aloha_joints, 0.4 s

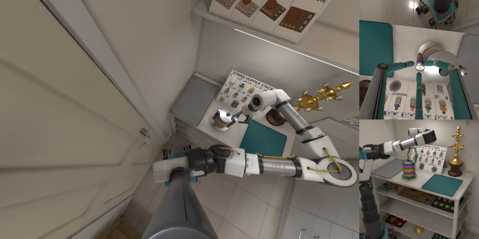R joints 49 119 -51 121 -74 81 162, 260 -478 198, -1 0 -100, 90 44 -1, 33, tips 0 -22 199, 20 11 199, -20 11 200. Torso joints 386. Base. Camera 43 -20 1024, 33 -5 -94, -17 -99 -1
[0.863, 2.074, -0.898, 2.112, -1.291, 1.421, 2.822, 0.19, 0.000, -0.022, 0.199, 0.020, 0.011, 0.199, -0.020, 0.011, 0.200, 0.386, 0.000, 0.000, 0.000]

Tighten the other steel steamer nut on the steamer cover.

[0.890, 2.066, -0.911, 2.118, -1.302, 1.427, 2.582, 0.18, 0.000, -0.022, 0.199, 0.019, 0.010, 0.199, -0.019, 0.011, 0.200, 0.386, 0.000, 0.000, 0.000]
